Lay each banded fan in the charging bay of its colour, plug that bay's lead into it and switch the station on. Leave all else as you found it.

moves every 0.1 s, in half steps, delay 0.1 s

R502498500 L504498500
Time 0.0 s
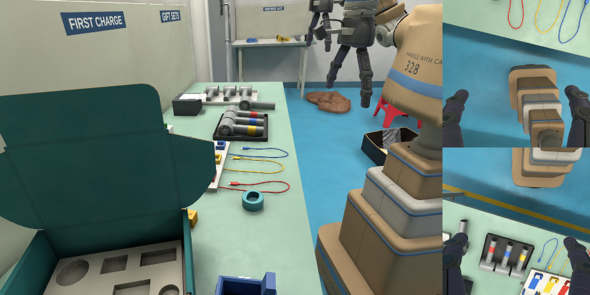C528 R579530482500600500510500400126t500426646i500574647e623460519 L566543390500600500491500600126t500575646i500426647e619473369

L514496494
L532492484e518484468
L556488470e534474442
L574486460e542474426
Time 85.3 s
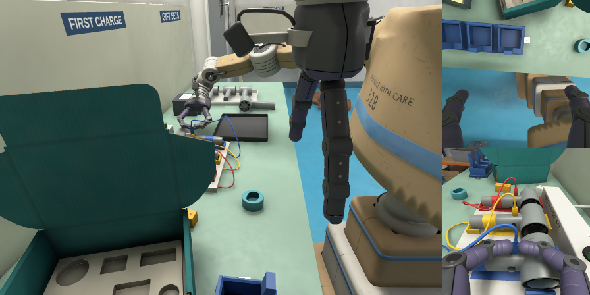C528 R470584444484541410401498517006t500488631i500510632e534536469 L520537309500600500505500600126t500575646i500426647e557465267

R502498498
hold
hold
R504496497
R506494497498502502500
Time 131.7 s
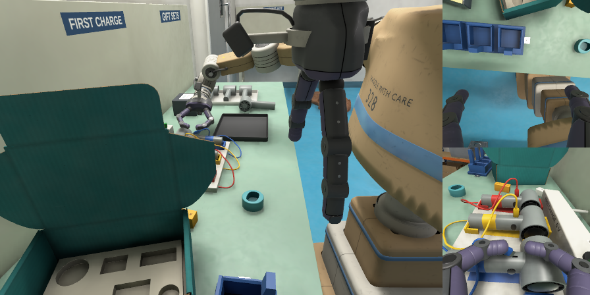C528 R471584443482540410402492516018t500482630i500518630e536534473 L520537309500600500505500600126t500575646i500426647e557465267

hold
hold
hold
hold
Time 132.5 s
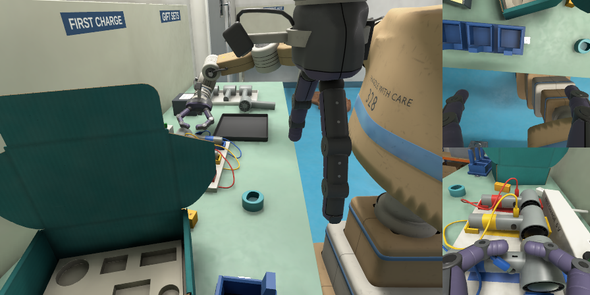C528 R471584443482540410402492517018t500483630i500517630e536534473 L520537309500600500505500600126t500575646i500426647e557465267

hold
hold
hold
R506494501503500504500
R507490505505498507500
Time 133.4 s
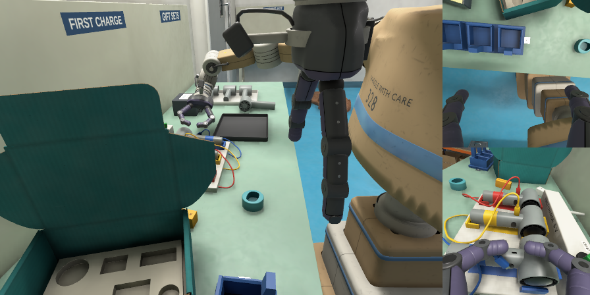C528 R472582446480545413403481512018t500483630i500517630e539530478 L520537309500600500505500600126t500575646i500426647e557465267

R520492515522490525500
R522498513522490527500
R523504509520490527500
R523506507520490525500
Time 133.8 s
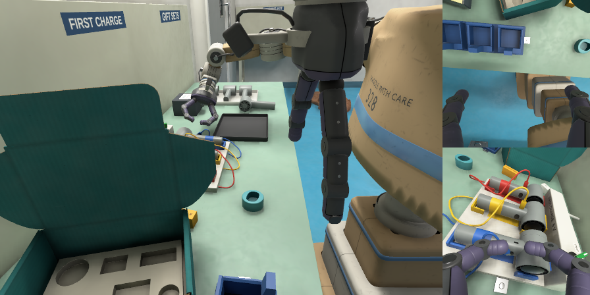C528 R475582450476554419408461501018t500483630i500517630e547528487 L520537309500600500505500600126t500575646i500426647e557465267

R519506503522490525500
R516508500522490525500
R514512498520490525500
R512510496517492524500
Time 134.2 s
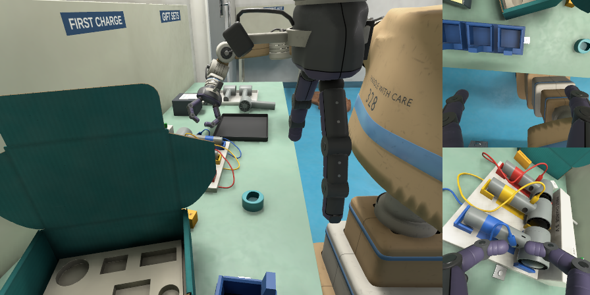C528 R478585451472560425415448490018t500483630i500517630e553530493 L520537309500600500505500600126t500575646i500426647e557465267

R507508495517492522500
R503506494515494518500
R501504494510496513500
R501502494505498507500
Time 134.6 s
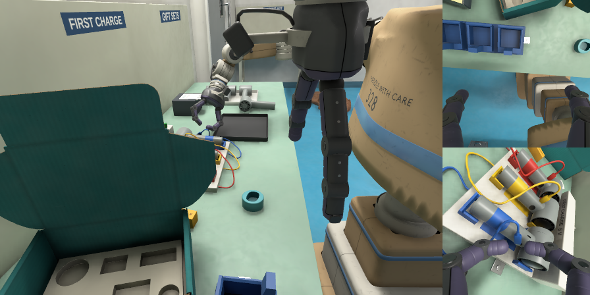C528 R479587450466564431426436477018t500483630i500517630e559531497 L520537309500600500505500600126t500575646i500426647e557465267

R503500495503498504500
hold
hold
hold
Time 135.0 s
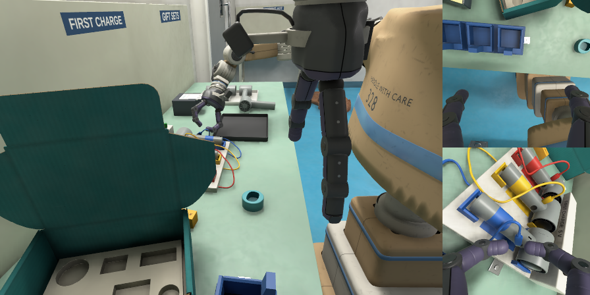C528 R479588450465564432428435475018t500483630i500517630e560532497 L520537309500600500505500600126t500575646i500426647e557465267

hold
hold
R500498500
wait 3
R499502490496500501500
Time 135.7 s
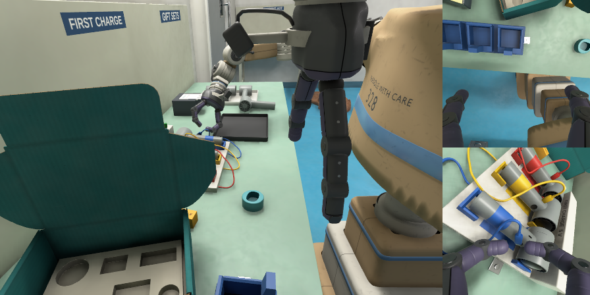C528 R479588450465564432428435475018t500483630i500517630e559532497 L520537309500600500505500600126t500575646i500426647e557465267

R496506484492502499500
R494508483490502499500
R494506485492500501500
R496506486494500501500
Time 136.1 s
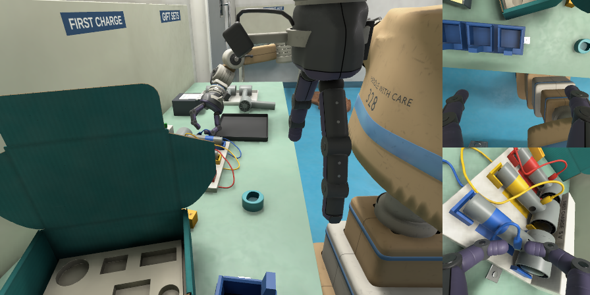C528 R477590447465560428428434480018t500483630i500517630e558534496 L520537309500600500505500600126t500575646i500426647e557465267

R499504490494500501500
R499502494
R501498494498500500500
hold
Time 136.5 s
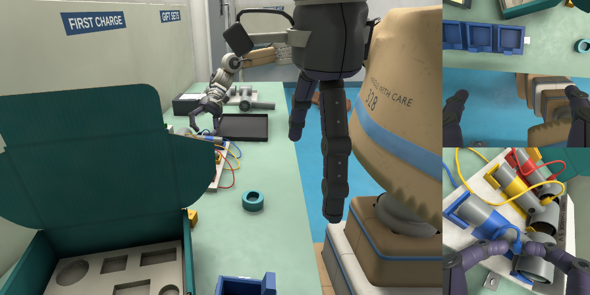C528 R477591446465558427428433482018t500483630i500517630e557535495 L520537309500600500505500600126t500575646i500426647e557465267

hold
R502498498
hold
R502498498498502500500t500504500i500495500
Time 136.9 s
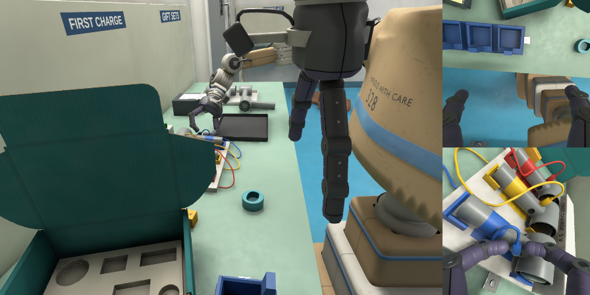C528 R476591446465558427428433482018t500483630i500517630e557536495 L520537309500600500505500600126t500575646i500426647e557465267

R504498497492510501500
R504498497488518502500t500504500i500495500
R504496497490514503500t500503500i500495500
Rt500500501i500500501
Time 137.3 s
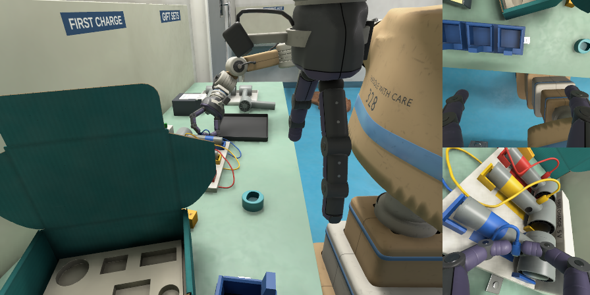C528 R477591446459554426427432491010t500487630i500513631e561538497 L520537309500600500505500600126t500575646i500426647e557465267

Rt500506496i500488493
Rt500514491i500477484
Rt500519486i500471476
R502498498t500516490i500475481
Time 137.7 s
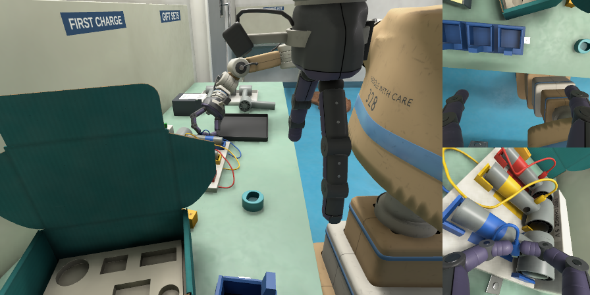C528 R476591446458553426428431493007t500488629i500511631e563539498 L520537309500600500505500600126t500575646i500426647e557465267

R502496498500500498500t500512493i500479486
R502492500497500494500t500509495i500483490
R505486503492498489500i500484490
R503480506487498482500
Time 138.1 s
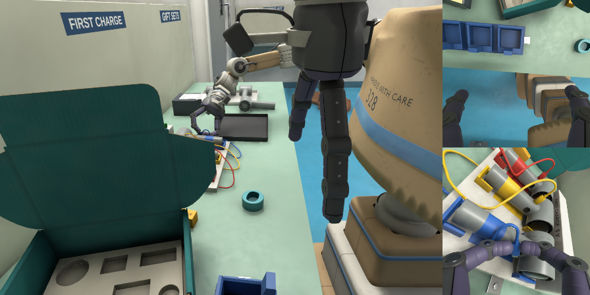C528 R477591446459553425426433494007t500488629i500511631e562539497 L520537309500600500505500600126t500575646i500426647e557465267

R501474506482498472500
R494468501479496465500
R489466493474496459500t500510494i500482489
R482468488474498459500t500512493i500479486
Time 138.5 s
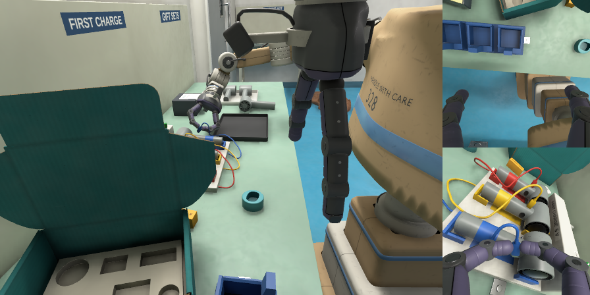C528 R476586447472549417413450500007t500488629i500511631e553535492 L520537309500600500505500600126t500575646i500426647e557465267

R480472487476498461500t500514492i500477484
R484482486479496469500t500516490i500474481
R494492485482496472500t500517488i500472478
R500500488487496480500t500519486i500469474
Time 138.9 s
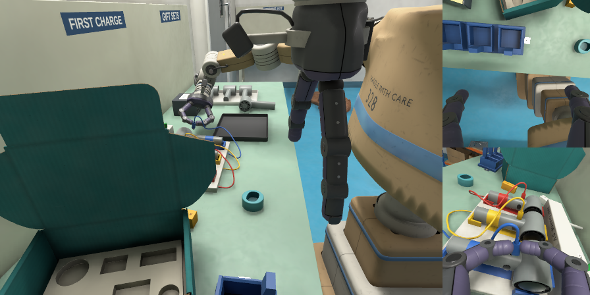C528 R472581444486539409403477505006t500489629i500512632e535534471 L520537309500600500505500600126t500575646i500426647e557465267

R505502491492498487500
R507502493495500493500
Rt500518487i500470476
Rt500515490i500475481
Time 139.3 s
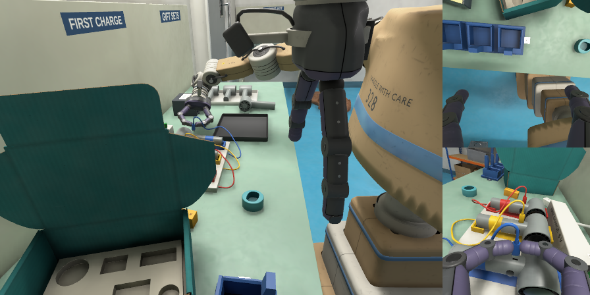C528 R472582443490536407401484505006t500489629i500512632e534539468 L520537309500600500505500600126t500575646i500426647e557465267

Rt500512493i500479486
Rt500509495i500483489
hold
R505496495
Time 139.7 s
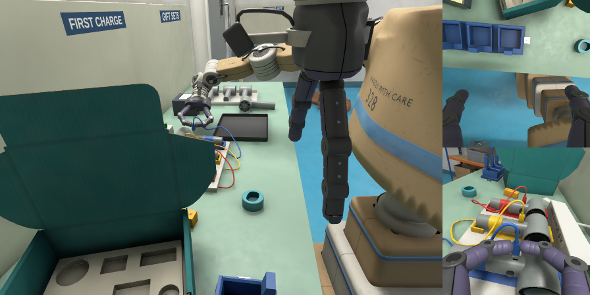C528 R472582443490535407401484505006t500488630i500511632e534539468 L520537309500600500505500600126t500575646i500426647e557465267

R509496489 B502497500
R512496482 B503494500
R514496482 B505491500
R515496480 B506489500
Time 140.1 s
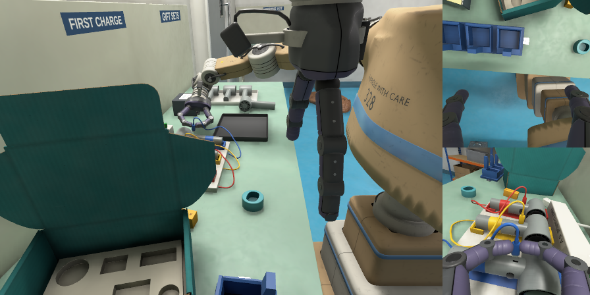C528 R472582443489535407401484505006t500488630i500511632e533537471 L519537311500600500505500600126t500575646i500426647e556465269

R517496475t500511494i500481488 B507488500
R518496473t500510494i500483489 B507488500
R517494475 B506489500
R515494480 B505491500
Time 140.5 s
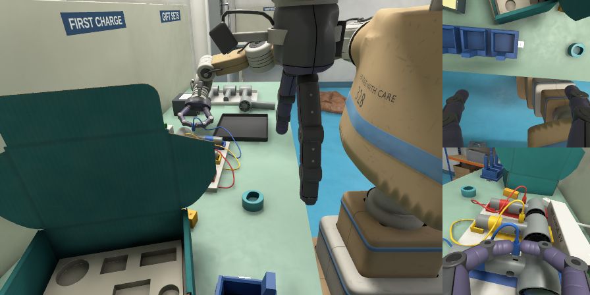C528 R472582443489535407401484505006t500488630i500511632e531534478 L516537316500600500505500600126t500575646i500426647e554465274

R512496484 B504493500
R509496489
hold
hold
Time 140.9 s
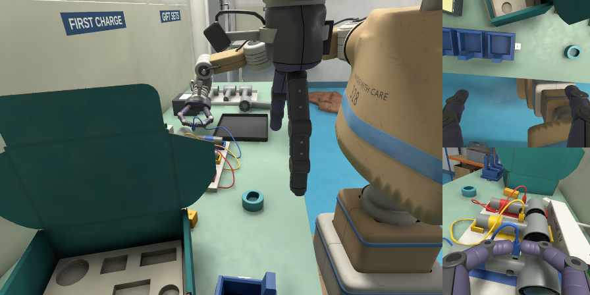C528 R472582443490535407401484505006t500488630i500511632e530534480 L515537318500600500505500600126t500575646i500426647e553465276

hold
hold
hold
R502500498495502495500
